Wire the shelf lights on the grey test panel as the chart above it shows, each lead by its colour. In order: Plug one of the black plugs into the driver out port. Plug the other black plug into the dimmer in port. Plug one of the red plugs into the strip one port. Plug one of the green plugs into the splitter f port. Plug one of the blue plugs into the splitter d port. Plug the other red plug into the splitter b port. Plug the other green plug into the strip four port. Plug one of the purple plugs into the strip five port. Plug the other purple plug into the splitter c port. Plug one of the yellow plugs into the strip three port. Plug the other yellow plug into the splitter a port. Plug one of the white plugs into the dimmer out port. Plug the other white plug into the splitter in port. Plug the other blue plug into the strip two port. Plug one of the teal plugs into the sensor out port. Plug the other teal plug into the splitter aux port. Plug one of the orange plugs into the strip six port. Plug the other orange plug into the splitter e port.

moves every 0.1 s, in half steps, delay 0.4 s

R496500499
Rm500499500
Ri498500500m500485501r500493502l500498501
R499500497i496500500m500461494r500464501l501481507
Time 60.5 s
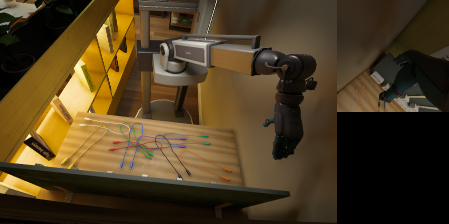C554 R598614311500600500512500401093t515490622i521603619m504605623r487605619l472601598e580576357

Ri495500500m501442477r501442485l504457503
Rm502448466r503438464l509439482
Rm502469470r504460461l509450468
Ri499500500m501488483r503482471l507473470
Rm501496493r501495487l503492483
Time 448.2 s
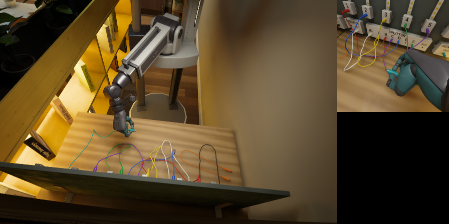C554 R470696357548588500482509402000t518536605i519557603m507532572r492528565l483531558e460647406

R458496463510550495500
R458500461508550494500
R458506461506548494500
R459514459507548492500
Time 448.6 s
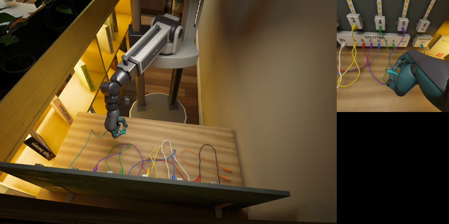C554 R460690350548587489449517416000t518536605i520556603m507533570r492528564l483531557e459640402

R462522456507548492500
R463530452505546491500
R464536450503546492500
R467544447503544492500
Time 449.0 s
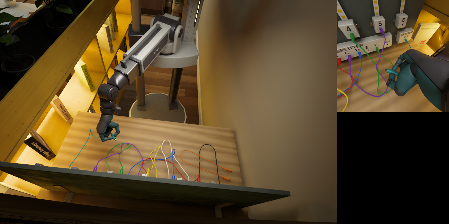C554 R451689341546586476423525441000t518536605i520556603m507533570r492529564l483531557e458639394

R470550444503540492500
R474552440503536492500
R478550440500532494500
R483542444499526496500
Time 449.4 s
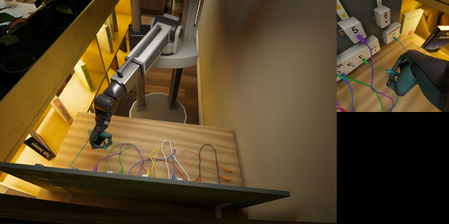C554 R442695331542583464410533472000t518536605i520556603m507533570r492529564l483531557e456643382

R490528448501518496500
R496518461501510498500t502514490i502488492
R500510475t501509494i501492496m500500499r500500498
R501504485t501507495i501494497
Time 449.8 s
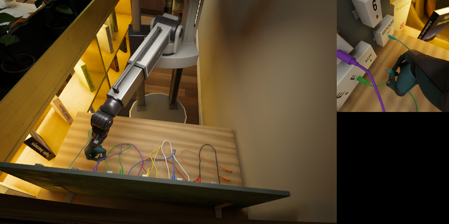C554 R436706318535582454408539498000t518536605i520556603m507533570r492529564l483531557e454652367

hold
R501500498
hold
hold
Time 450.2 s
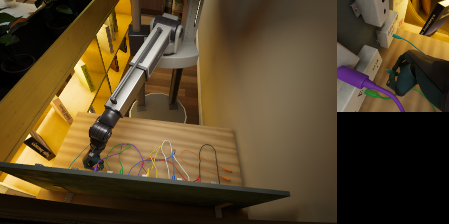C554 R434711309533581451409541507000t518536605i520557603m507533570r492528564l483531557e453656357

R501500492500502500500t501509494i501490494
R499500485498502499500
R499498483
R499498485t501510493
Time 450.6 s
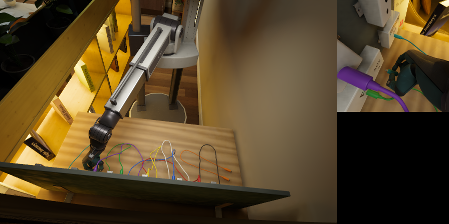C554 R434711308533581451409541507000t518536605i520557604m507533570r493528564l483531557e453656357

R499500485500502500500
R499500485
R501500485
R500500487
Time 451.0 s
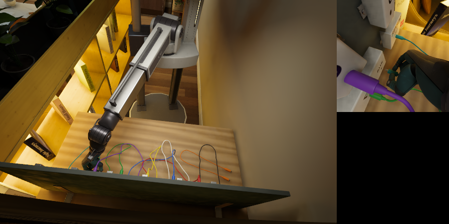C554 R434711306532581450409541507000t518536605i519557603m507532570r493528564l483531557e453656355

Rt502511493i502489493
R500500494t503513492i503487492
Rt503515490i503485490
Rt503517488i502484488
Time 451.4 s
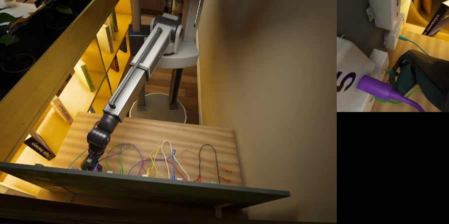C554 R434711303532581450409541508000t517536604i519557603m507532570r493528564l483531557e453656352

Rt504519486i504483487
Rt504521484i504482485
R502502494t505525480i505479482
R501502490t505526479i505478481
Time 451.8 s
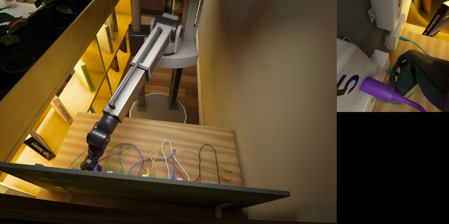C554 R434711302532580450409541508000t517536605i519557603m507532569r493528564l483531557e453656351

R502502488
R503504486
R501504484
R502502482
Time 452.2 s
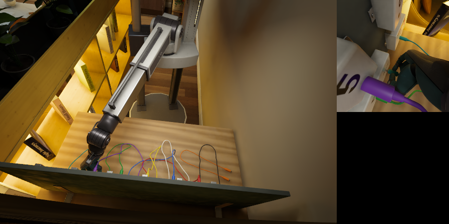C554 R434711302532580450409541508000t517537605i520556603m507532569r493528564l483531557e453656351

R502504482
R501504484
R502504482
hold
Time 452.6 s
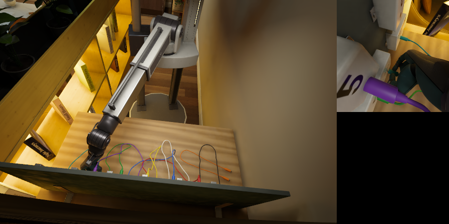C554 R434711301532580450409541508000t517537605i519556603m507532569r493528564l483531557e453657350

R503504486
R503504492
R503504497
R502504501500498500500
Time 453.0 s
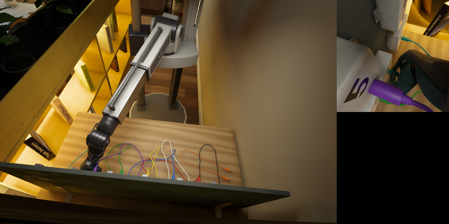C554 R434711300532581450409541508000t516537605i519557603m507532569r493528564l483531557e453657349

R502502501
hold
R503502499
hold
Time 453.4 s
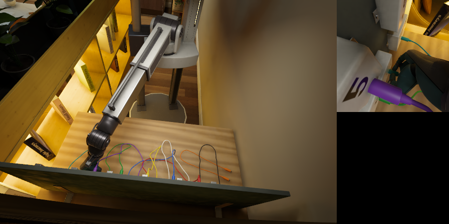C554 R434711300532580450409541508000t516537605i520556603m507532569r493528564l483531557e453657349

hold
Rt502516489i503486490r500500499
Rt500502499i500499499r500500499
Rt500499500i500501500r499500500
Rr499500500
Rt500499499i501500500r500500499
Rt500499499i500501500r500500499
Rt500495500i499504501
Rt500491501i498509502m500501508r500500503l500500506
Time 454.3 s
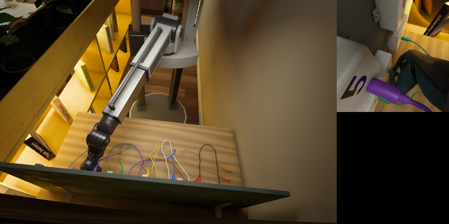C554 R434711301532580450409541507000t517536605i519559603m507532569r492528564l483531557e453656350

Ri498510502m500501511r499502509l500500505
Rt500497499i498506501m500502512l499501509
Ri499501501m499503510r499501505l500500505
Ri500498500r500501503l500501504
R501498504r500501503l500501502
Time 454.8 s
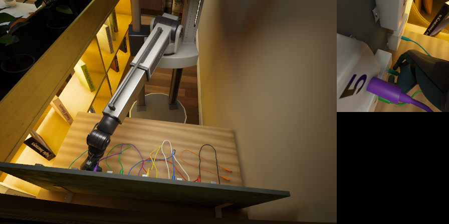C554 R434711300532580450409541507004t517529605i518565604m507533573r493528566l483531559e453657350

R502494511m500501502r500501503l500501502
R509484524r500501503l500501502
R520474541499496502500l500501504
R535464554501494504500
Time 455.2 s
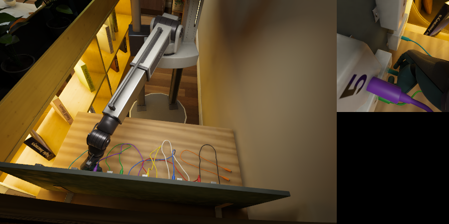C554 R434711301532580450409541507008t517528604i517568605m506535585r492530574l482531565e453657350

R551456562501490504500l500500503
R565454564501488504500
R574454561501486504500
R579454554499484504500
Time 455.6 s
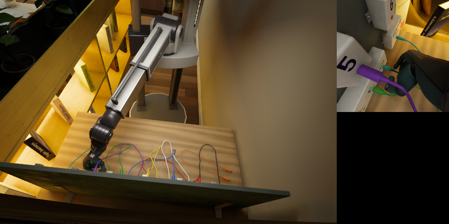C554 R436708306532580450409540506008t517528604i518567605m506536586r492531577l482532568e455654356

R582456551498484506500
R586456546500482506500t501500500
R590456541500482506500
R592458533500480506500
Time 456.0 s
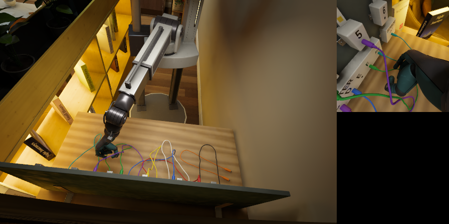C554 R452696322533582453407536497008t517528604i518567605m506536586r492531578l482532570e467645371

R597460524498480506500
R600460517498478506500
R602464511498476506500
R604466504498476506500
